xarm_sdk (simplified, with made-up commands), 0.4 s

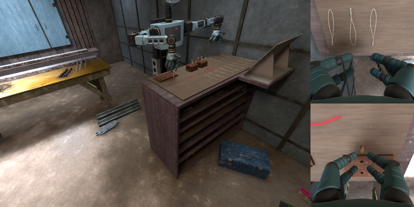R 456 -285 972, 0 0 -100, 1 -100 0, 21, tips 18 -19 131, 19 18 131, -19 19 131, -19 -19 131. L 344 358 1024, 0 0 -100, 0 -100 0, 34, tips 19 25 109, 19 -25 110, -19 -25 110, -19 25 110. Base. Camera 1301 -957 1403, -71 41 -57, 55 83 -8
right.set_servo_cartesian([455.8, -285.0, 972.5, 179.9, 0.0, 0.5])
right.set_gripper_position(163)
right.move_thumb(18.5, -19.1, 130.8)
right.move_index(18.6, 18.4, 130.8)
right.move_middle(-18.6, 18.9, 130.7)
right.move_ring(-18.6, -19.2, 130.9)
left.set_servo_cartesian([344.0, 357.7, 1024.2, 180.0, 0.0, 0.1])
left.set_gripper_position(259)
left.move_thumb(18.6, 25.1, 109.4)
left.move_index(18.6, -25.1, 109.6)
left.move_middle(-18.6, -25.1, 109.6)
left.move_ring(-18.6, 25.1, 109.6)
base.move(0.0, 0.0, 0.0)

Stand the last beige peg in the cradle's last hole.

right.set_servo_cartesian([455.3, -283.7, 950.3, 179.9, 0.1, 0.5])
right.set_gripper_position(166)
right.move_thumb(18.4, -19.1, 130.6)
right.move_index(18.6, 18.8, 130.5)
right.move_middle(-18.6, 19.4, 130.6)
right.move_ring(-18.6, -19.0, 130.9)
left.set_servo_cartesian([343.3, 357.7, 1024.5, 179.9, 0.0, 0.1])
left.set_gripper_position(261)
left.move_thumb(18.6, 25.0, 109.5)
left.move_index(18.6, -25.4, 109.7)
left.move_middle(-18.6, -25.4, 109.7)
left.move_ring(-18.6, 25.4, 109.7)
base.move(-0.2, 0.0, 0.0)
